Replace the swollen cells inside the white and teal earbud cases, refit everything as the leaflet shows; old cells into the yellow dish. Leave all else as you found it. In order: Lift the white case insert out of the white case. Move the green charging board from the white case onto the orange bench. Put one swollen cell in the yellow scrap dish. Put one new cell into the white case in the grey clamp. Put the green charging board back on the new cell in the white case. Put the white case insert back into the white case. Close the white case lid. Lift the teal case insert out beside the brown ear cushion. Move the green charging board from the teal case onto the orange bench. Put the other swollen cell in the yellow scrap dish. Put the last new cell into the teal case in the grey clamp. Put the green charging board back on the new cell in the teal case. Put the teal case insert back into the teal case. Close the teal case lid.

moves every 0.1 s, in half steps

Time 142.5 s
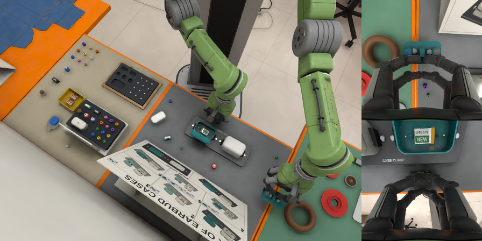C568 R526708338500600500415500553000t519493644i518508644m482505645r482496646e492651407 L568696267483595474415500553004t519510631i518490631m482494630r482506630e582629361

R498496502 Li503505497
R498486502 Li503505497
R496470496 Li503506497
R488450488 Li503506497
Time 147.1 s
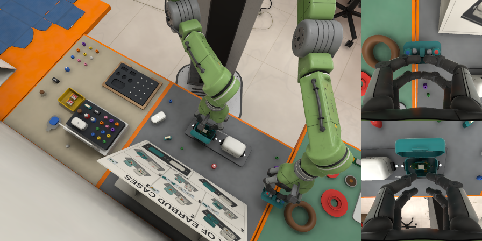C568 R517696327500600499415501553018t519483646i518517646m482516646r482483647e493647400 L568696267483595474415500553004t519510631i518490631m482494630r482506630e582629361

R500498502502500500500 Li503506497
Li503506496
Li503505496
Li503505497
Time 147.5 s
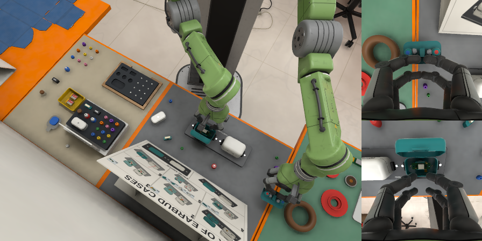C568 R517696327500600500415500553018t519483646i518517646m482516646r482483647e493646399 L568696267483595474415500553004t519510631i518490631m482494630r482506630e582629361

Li503506497
R488492504 L492492512i503506497
R470484505 L481484524i503506497
R446472507 L467474541500502500500i503506497
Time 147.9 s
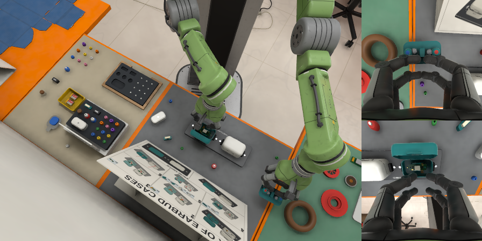C568 R513694327500600500415500553018t519483646i518517646m482516646r482483647e492646400 L565694270483595474415500553004t519510631i518490631m482494630r482506630e581629363

R424460510 L455466555t500496497i503506497m500504498r500496498
R408462510 L447462561498502500500t500495497i503507496m500505497r500495497
R400470510 L446464563498502502500t500495496i503508495r500494496
R396482510 L446472565500502502500t500494496i503509495m500507496r500493496
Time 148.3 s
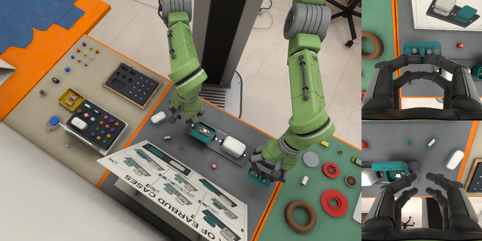C568 R493686329501600500415501553018t519483646i518517646m482516646r482483647e488643404 L554687283482594472416500554004t519510631i518490631m482494629r482506630e579630375

R396492508 L446482565500504500500t500493496i503510494m500508496r500492496
R394500509 L446490565t500493495i503511493m500509495r500491495
R394506509 L444496567i503511493
R398512510 L444498569500502502500i503511493
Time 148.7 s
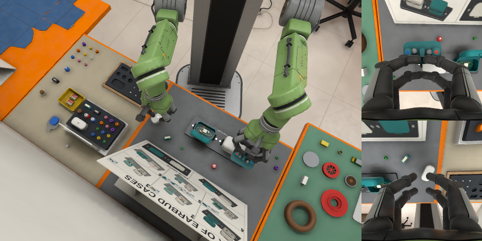C568 R471687331501600500415501553018t519483646i518517646m482516646r482483647e484642405 L542685297482594472417501555004t519510631i518490631m482494630r482506630e577631387

R402514510 L444500569500504502500i503511493
R422512508 L444500567i503511493
R446510505 L444500567i503511493
R472504503 L446500567500502502500i503511493
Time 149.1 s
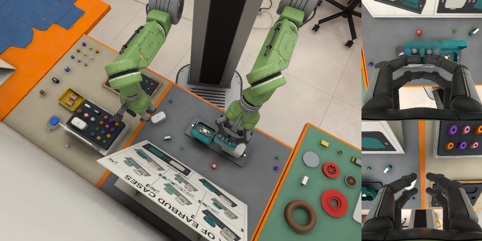C568 R456690332501600500415501553018t519483646i518517646m482516646r482483647e480642404 L530685312482594472418501557004t519510631i518490631m482494630r482506630e578632396

R490502502 L446500567500504502500t500493496i503510494m500508496
L450506565t500493495i503511493m500508495
R502498502 L453514559500502502500i503511493
L467532543t500494496i503510494m500507496r500492496
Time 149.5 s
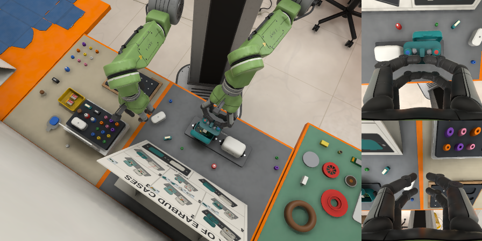C568 R455690332500600500415500553018t519483646i518517646m482516646r482483647e480642404 L519687325480594472419501558004t519510631i518490631m482494630r482506630e579632403

L483546522500504500500t500496497i503507496m500504497r500495497
L492550508i503506497m500503498r500496498
L498544502i503506497
L500538500498500502500i503507496m500505497r500495497
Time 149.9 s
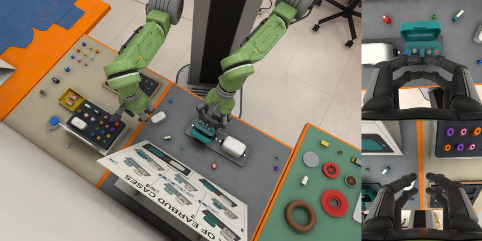C568 R455690332500600500415500553018t519483646i518517646m482516646r482483647e480642403 L517698326480594472419501559004t519510631i518490631m482494630r482506630e579635403

L500530498i503507497m500504498r500496498
L498516498t500496498i503506497r500497498
L500506500i503506497
Li503506496
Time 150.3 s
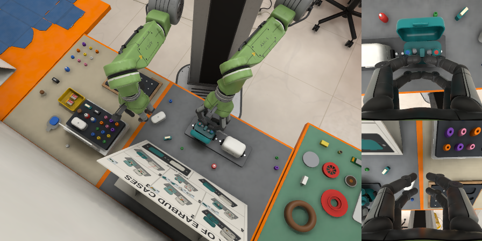C568 R455690332500600500415500553018t519483646i518517646m482516646r482483647e480642404 L517701326480594471419501559004t519510631i518490631m482494630r482506630e579636403

Li503506496
Li503506496
Li503506496
R502498502 L502498502i503506496
L504498502i503506496
Li503506497
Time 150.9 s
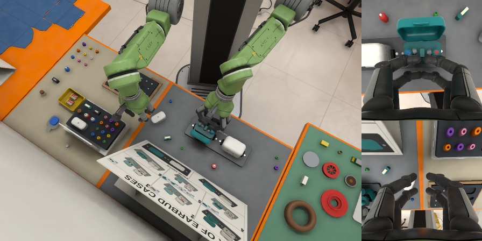C568 R455690332500600500415500553018t519483646i518517646m482516646r482483647e480642404 L517701326480594471419501559004t519510631i518490631m482494630r482506630e579636403

R502498502 Li503506497
Li503506497
Li503506496
L500500502i503506496
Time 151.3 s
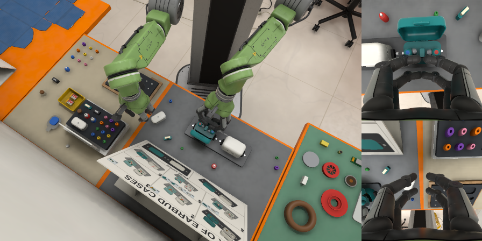C568 R455690332500600500415500553018t519483646i518517646m482516646r482483647e480642404 L518701326480594471419501559004t519510631i518490631m482494630r482506630e579636403

L500506500498498500500i503506496
L500512500i503506497
L500514502i503506497
L500512502i503506497
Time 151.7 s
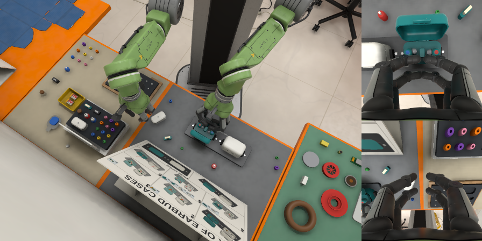C568 R455690332500600500415500553018t519483646i518517646m482516646r482483647e480642404 L517703325480593470419501558004t519510631i518490631m482494630r482506630e579637403

L500510502i503506497
L502512502i503506497r500496498
Lt500495497i503507496m500505497r500495497
L502506502500498500500i503508496m500506497r500494497
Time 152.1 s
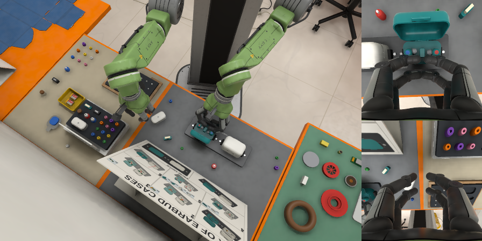C568 R455690332500600500415500553018t519483646i518517646m482516646r482483647e480642404 L517704325480593470419501558004t519510631i518490631m482494630r482506630e579637403

Lt500494496i503509495m500507496r500493496
Lt500493496i503510495m500508496r500492496
L502504502t500496498i502506497m500505498r500495498
L502500502t500499500i500501500m500501500r500499500
Lt500501500i500499500m500499500r500501500
L502500502t500502500i500498500m500498500r500502500
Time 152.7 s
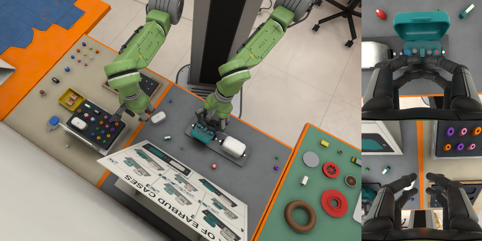C568 R455690332500600500415500553018t519483646i518517646m482516646r482483647e480642403 L517704325480593470418501558005t519511631i518490631m482493630r482507630e579637403

L502498504504498500500t500503500i500497500m500498499r500502499
L502494506508492498500t500503500i500496500m500497499r500503499
L500488506512490494500t500503500i500496500m500494500r500506500
L498478504516494492500m500494501r500506501
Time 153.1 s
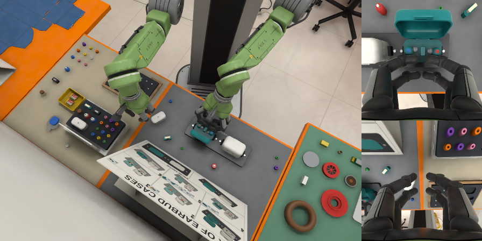C568 R455690332500600500415500553018t519483646i518517646m482516646r482483647e480642404 L517704326483595474416500554012t519514631i518487630m482490629r482510630e578636401

L496474496520498490500t500500499i500499500m500496501r500504501
L492482488524500485500t500499500
L488490480528500481500t500499500
L487492476528500481500
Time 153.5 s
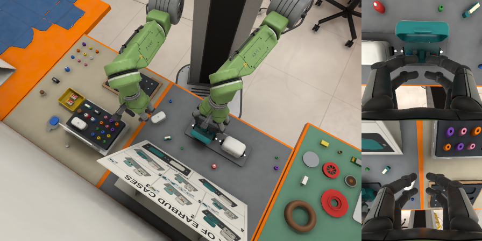C568 R455690332500600500415500553018t519483646i518517646m482516646r482483647e480642404 L516700324494599490415500553013t519514631i518485631m482486630r482514630e569631390

L487492478526500483500
L490498484520500490500
L494502490510500494500
L500502498504500498500
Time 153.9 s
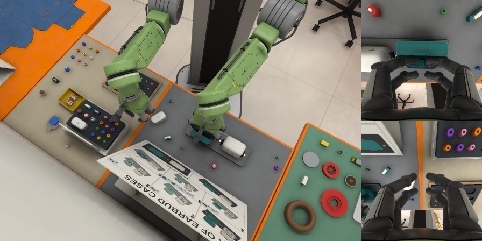C568 R455690332500600500415500553018t519483646i518517646m482516646r482483647e480642404 L514700321503600505415500553013t519514631i518485631m482486630r482514630e559626378

hold
hold
hold
L500508500498498500500
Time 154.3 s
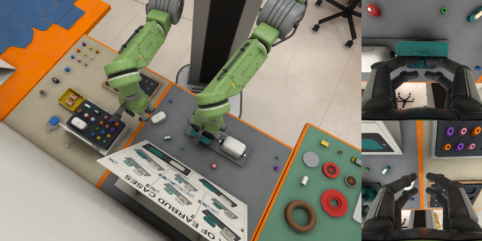C568 R455690332500600500415500553018t519483646i518517646m482516646r482483647e480642404 L514700321503600505415500553013t519514631i518485631m482486630r482514630e559626377

L500516502
L504514506
L506504510
L504492506
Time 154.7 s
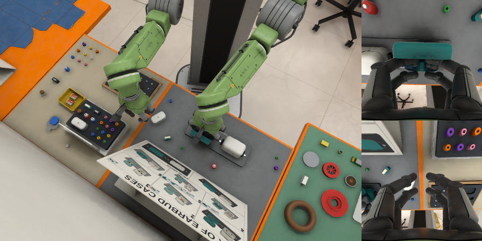C568 R455690332500600500415500553018t519483646i518517646m482516646r482483647e480642404 L514703321503600505415500552013t519514631i518485631m482486630r482514630e560627378

L502482504t500497500i500503500m500502500r500497500
L506472512496500502500t500495500i500505500m500504500r500495500e512502516
L515468522494500504500t500495500i500505500m500505500e525508531
L519472528494500504500t500496500i500505500m500505500r500495500
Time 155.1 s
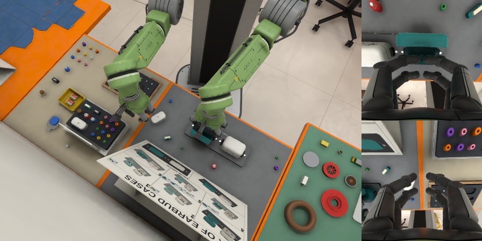C568 R455690332500600500415500553018t519483646i518517646m482516646r482483647e480642404 L515698323501600502415500552005t519510631i518489631m482489630r482510631e563627382

L517478526496500502500t500496500i500505500m500505500r500495500
L510488516t500496500i500505500m500505500r500495500
L504496506500500500500t500500499i500501500m500501500r500499500
Lt500496497i500507496m500507496r500493496
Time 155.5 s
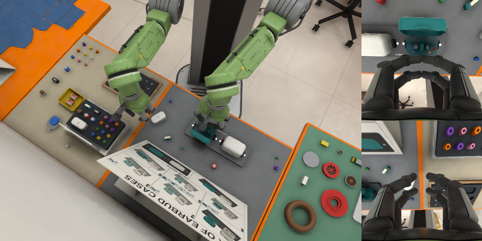C568 R455690332500600500415500553018t519483646i518517646m482516646r482483647e480642404 L517695327500600500415500552000t519507631i518493631m482493631r482507631e566628387

Lt500498498i500504497m500504497r500496497
L500496500t500497498i500505497m500505497r500494497
L498484492t500498499i500503498m500503498r500496498
L492472482i500503499m500503499
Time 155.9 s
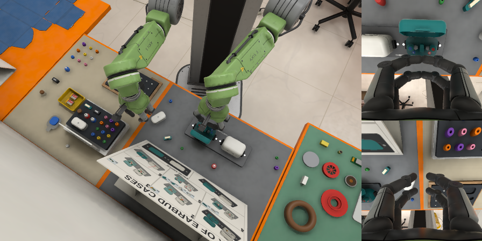C568 R455690332500600500415500553018t519483646i518517646m482516646r482483647e480642404 L517694326500600500415500552000t519506630i518494630m482494630r482506630e565627386

L479468466
L471474453t500499499r500497498
L469488449m500503498
L473504457i500503498
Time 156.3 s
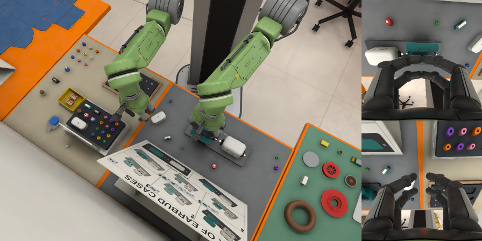C568 R455690332500600500415500553018t519483646i518517646m482516646r482483647e480642404 L511689317500600501415500552000t519507630i518494631m482493630r482506630e559623377

L485518474
L498524496r500497498
L510512516r500498498
L521496532
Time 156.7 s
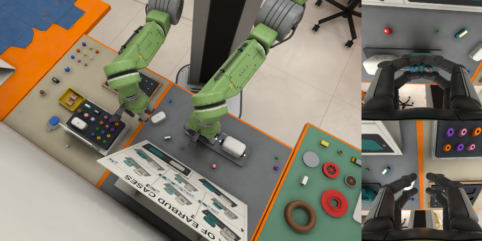C568 R455690332500600500415500553018t519483646i518517646m482516646r482483647e480642404 L509693314501600501415500552000t519507630i518494630m482493630r482506630e557623375

L525492539i500502499m500502499
L527498545
L527508545
L527518541
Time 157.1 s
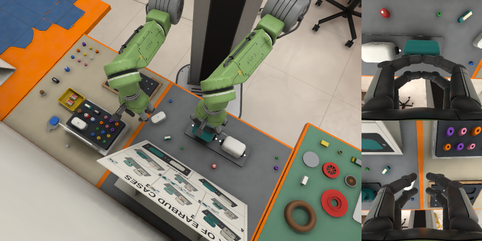C568 R455690332500600500415500553018t519483646i518517646m482516646r482483647e480642404 L515692323500600500415500552000t519507630i518494630m482494630r482506630e563625383

L525526535
L521532532t500494496i500510494m500510494r500490494
L515528522t500488492i500517487m500517487r500482487
L508520512t500486490i500521484m500521484r500479484
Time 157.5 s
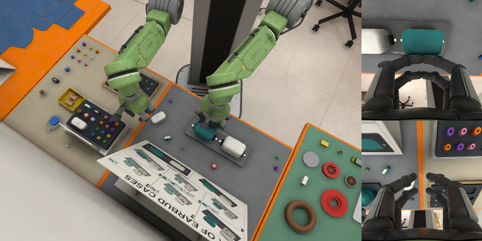C568 R455690332500600500415500553018t519483646i518517646m482516646r482483647e480642404 L519698329500600500415500552000t519506630i518495630m482494630r482506630e568628389

L504516506
L504516506500502500500i500520485
L504516506t500487491r500478484
L506522508
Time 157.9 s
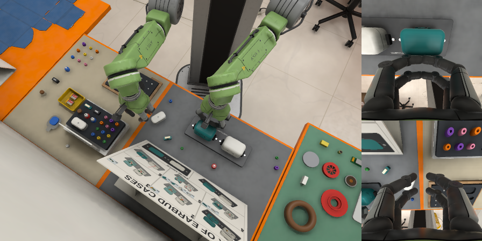C568 R455690332500600500415500553018t519483646i518517646m482516646r482483647e480642404 L519700330499600499415500553000t519505628i518495629m482494629r482506630e568629390

R502500500 L506522508t500489493i500518488m500519487r500481487
Lt500494496i500512493m500514491r500486491
Lt499498499i500506497m500508495r500492495
Lt500502502i500500501m500501499r500498499
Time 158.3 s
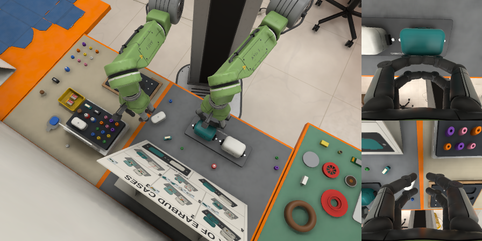C568 R455690332500600500415500553018t519483646i518517646m482516646r482483647e480642403 L519701330498600498415500553000t519505627i518495627m482494630r482505630e569630390

L506518510t500500501i500502500m500505497r500495497
L510508514506500494500t500494498i500511495m500513491r500487491
L514496514506500494500t500491496i500515492m500517488r500483488
L522468497t500498498i500506495m500508493r500492493
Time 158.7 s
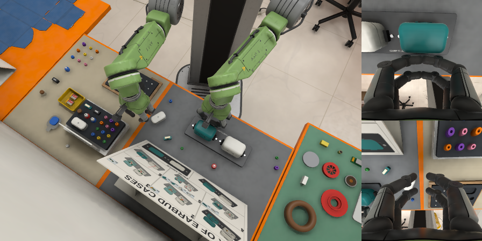C568 R455690332500600500415500553018t519483646i518517646m482516646r482483647e480642404 L521701331501600501415500553000t519506628i518495628m482494630r482505630e569629390

L540462487502500498500t500512502i500489501m500491499r500509499
L555456477t500522502i500477502m500479501r500522501
L565452468i500477503m500478502r500522502e516496496
Re500502498 L567452466t500512501m500485502e516506494
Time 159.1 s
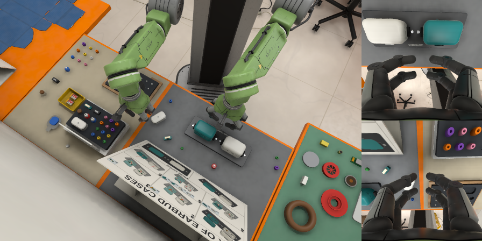C568 R455690332500600500415500553018t519483646i518517646m482516646r482483647e480642404 L531692327501600501415500553031t519524631i518477630m482478630r482522630e572627391

L563456468e512498490
Re500494500 L547466477i500499500e508498490
Re500494500 L532476485e504504490
L516488494e500504494
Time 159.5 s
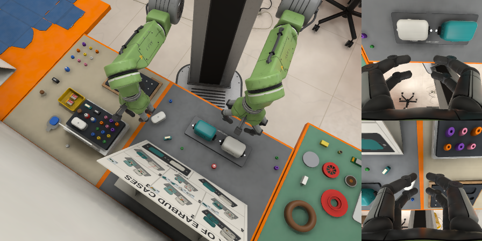C568 R455690332500600500415500553018t519483646i518517646m482516646r482483647e480641404 L542685321501600502415500553041t519529631i518472631m482472631r482528630e575628389

Le500500496
hold
hold
hold
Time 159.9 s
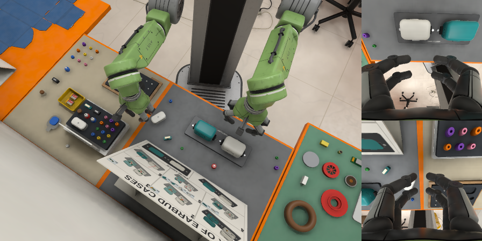C568 R455690332500600500415500553018t519483646i518517646m482516646r482483647e480641404 L542684321502600502415501553041t519529631i518472631m482472631r482528630e575628389

hold
hold
hold
hold
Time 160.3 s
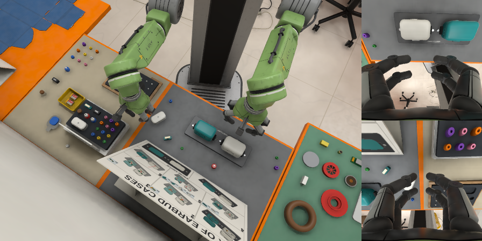C568 R455690332500600500415500553018t519483646i518517646m482516646r482483647e480641404 L542684321502600502415501553041t519529631i518472631m482472631r482528630e575628389

hold
hold
hold
hold
L502498502
done
